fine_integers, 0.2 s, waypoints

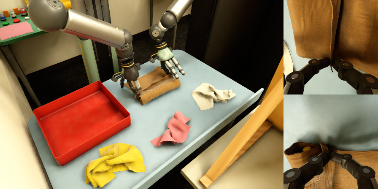R 379 -54 39, 17 8 -98, -98 -2 -18, 0, tips 0 -10 144, 23 87 140, 0 6 145, -23 87 140. L 386 175 40, 44 7 -89, -90 2 -44, 0, tips 0 10 145, 23 -87 140, 0 -8 146, -23 -87 141. Base. Camera 974 -440 714, -58 41 -70, 60 80 -2
37932,-5350,3893,-21264,20606,-1027,0,0,-1020,14428,2303,8654,14029,0,595,14539,-2303,8655,14047,38591,17527,4028,-19308,19478,-3802,10,0,1028,14483,2303,-8681,14015,0,-753,14631,-2303,-8673,14145,0,0,0

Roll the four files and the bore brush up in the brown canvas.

37814,-5318,3847,-21297,20654,-910,2348,0,-2220,14528,2303,10254,12929,0,1925,14718,-2303,9955,13147,38592,17569,3902,-19371,19543,-3733,2513,0,2328,14483,2303,-10281,12915,0,-2153,14631,-2303,-10373,12845,-1,8,4
